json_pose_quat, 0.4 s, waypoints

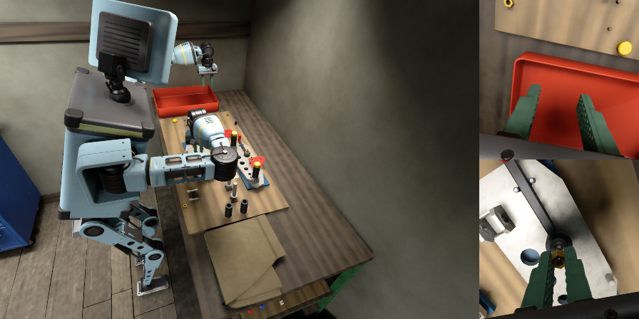R 363 25 105, -1 0 -100, -97 24 0, 13. L 545 537 203, 0 0 -100, -100 2 0, 40. Base. Camera 164 -874 903, 32 67 -67, 93 -35 9
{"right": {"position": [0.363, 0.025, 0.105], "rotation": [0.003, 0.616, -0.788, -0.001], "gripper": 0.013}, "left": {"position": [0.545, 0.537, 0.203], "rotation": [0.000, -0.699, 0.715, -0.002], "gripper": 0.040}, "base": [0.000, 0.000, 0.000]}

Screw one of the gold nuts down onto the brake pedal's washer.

{"right": {"position": [0.363, 0.024, 0.098], "rotation": [-0.002, 0.615, -0.788, -0.001], "gripper": 0.000}}
